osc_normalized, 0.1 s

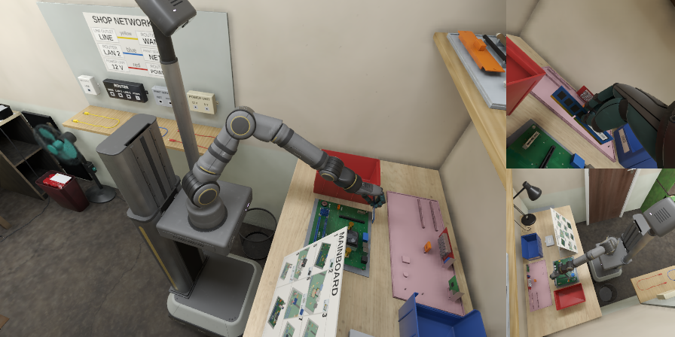R 623 158 131, 34 5 -94, 94 -1 34, 0, tips 13 35 103, 20 45 105, 5 45 105. Base. Camera 428 -488 839, -25 68 -69, 95 32 -3

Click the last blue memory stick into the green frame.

[-0.003, 0.001, 0.002, 0.000, 0.000, 0.000, 1.00, 0.000, 0.000, 0.000, 0.000, 0.000, 0.000, 0.000, 0.000, 0.000, -0.124, -0.056, -0.001]
